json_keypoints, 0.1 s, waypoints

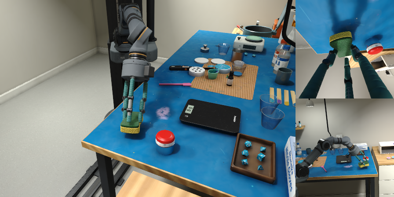R 848 17 67, 56 -15 -81, -16 94 -29, 48. Base. Camera 1493 24 543, -85 7 -53, 8 100 0
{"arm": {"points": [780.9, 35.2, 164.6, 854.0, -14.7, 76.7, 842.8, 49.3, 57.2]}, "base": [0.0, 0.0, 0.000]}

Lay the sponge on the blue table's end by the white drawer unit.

{"arm": {"points": [781.1, 27.3, 149.6, 853.1, -22.4, 61.0, 842.0, 40.5, 41.8]}, "base": [-0.1, 0.1, 0.000]}
